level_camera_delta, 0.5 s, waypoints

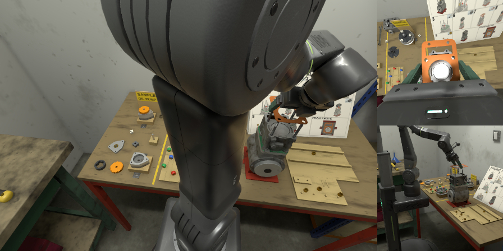R 313 373 433, 7 84 54, 99 0 -13, 92. Base. Head 9 46. Camera 1517, 0 72 70, 100 0 0

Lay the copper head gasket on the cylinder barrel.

R500509499499499500498 B500500500 E499499
